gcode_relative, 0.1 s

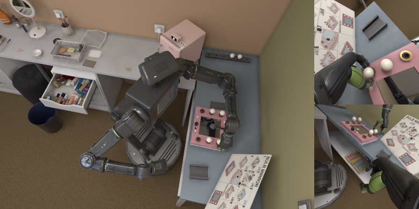R 237 -244 65, -18 20 -96, 65 76 3, 26, tips 15 18 124, 15 75 126, 6 43 74, -10 40 66, -21 39 59. L 474 90 83, -18 32 -93, -47 80 36, 43, tips 15 -17 124, 24 -76 125, 6 -75 125, -10 -40 62, -22 -40 56. Base. Camera 437 -542 1441, -29 40 -87, 81 59 0

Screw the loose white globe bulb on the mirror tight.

T1 G91 G1 X0.0 Y0.0 Z0.0 A0.0 B0.0 C0.0 S26.2
T2 G91 G1 X1.3 Y0.5 Z-0.5 A-0.2 B0.0 C11.2 S42.5
T2 M100 (ring) 0.0 0.1 1.3
T2 M100 (little) -0.1 -0.3 1.8
